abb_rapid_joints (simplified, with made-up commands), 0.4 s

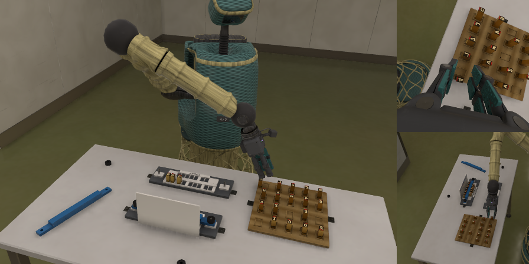R joints 132 22 55 121 116 34 6, 590 117 969, 11 41 -90, 97 -26 0, 34. Torso joints 544. Base. Camera 1622 -180 1703, -87 4 -49, 3 100 2
MoveAbsJ [132.1,21.8,55.1,121.0,116.4,34.1,5.8], v10, fine, tool0;
g_MoveTo 33.9;
Set_torso [543.6];
Set_base [0.0,0.0,0.0];

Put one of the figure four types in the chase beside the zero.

MoveAbsJ [132.0,21.5,54.9,121.0,116.0,33.6,6.2], v10, fine, tool0;
Set_base [0.1,0.0,0.0];
